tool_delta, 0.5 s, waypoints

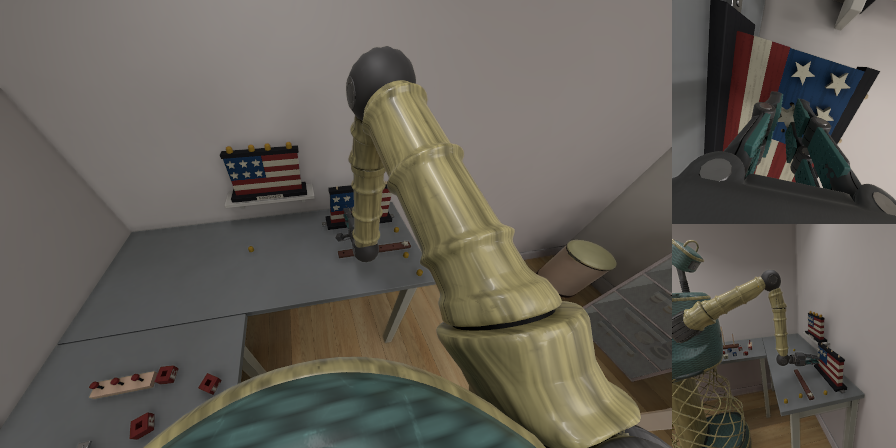R 59 617 705, -17 16 97, -2 -99 16, 16. Base. Head -12 44. Camera 727, 0 69 72, 100 0 0

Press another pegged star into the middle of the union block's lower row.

R513507516482500499484 B500500500
